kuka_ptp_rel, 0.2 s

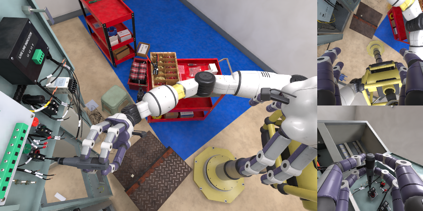R joints 82 2 -72 46 30 49 69, 945 195 1424, 12 77 63, 7 -64 77, 23, tips 30 -24 233, 29 25 234, -29 25 234, -29 -25 234. L joints 157 14 -111 79 -27 105 -44, 462 69 1502, 0 0 -100, -25 -97 0, 202, tips 29 117 235, 29 -117 235, -29 -117 235, -29 117 235. Torso joints 612. Camera 783 249 1960, -1 -46 -89, -99 -12 7

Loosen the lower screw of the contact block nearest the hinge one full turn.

R: PTP_REL {A1 -2.86, A2 -4.03, A3 4.32, A4 -3.76, A5 2.39, A6 4.36, A7 -3.05}
R: GRIP(8.6)
